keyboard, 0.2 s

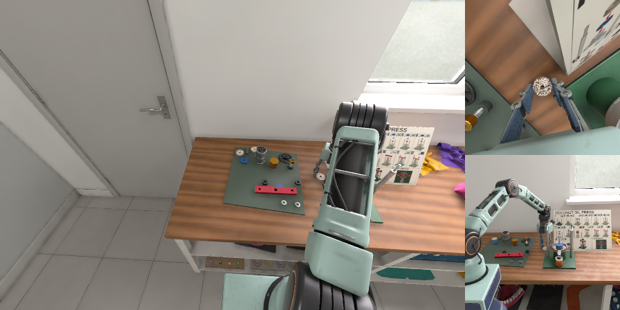R 453 710 560, 0 100 0, 87 0 -50, 44. Base. Camera 737, 0 71 70, 100 0 0

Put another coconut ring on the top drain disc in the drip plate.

> d1 r25 s1 x2
